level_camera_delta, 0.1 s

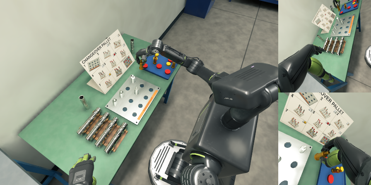R 13 796 785, 1 100 1, -78 0 62, 16, tips 16 31 124, 23 62 125, 6 63 125, -10 43 56, -22 42 51. L -170 640 60, 0 100 1, 25 1 -97, 96, tips 15 12 123, 21 -106 124, 4 -106 125, -13 -107 122, -28 -104 102. Base. Camera 977, 0 83 56, 100 0 0

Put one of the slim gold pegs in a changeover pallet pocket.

R480500450499485500485t501524491i498488496m500487494r500500500l501499500 L500500500 B500500500
